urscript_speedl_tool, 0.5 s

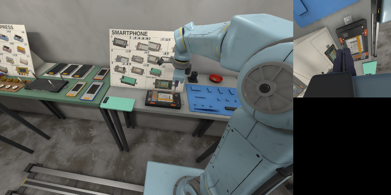R 144 326 416, 1 100 0, -27 0 -96, 7. Base. Head 8 46. Camera 426, 0 72 70, 100 0 0

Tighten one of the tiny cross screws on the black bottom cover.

speedl(in_tool([0.005, 0.003, 0.000, -0.01, 0.00, 1.89]), a=5)
rq_move(253)
set_base([0.000, 0.000, 0.000])
set_head([0.00, 0.00])
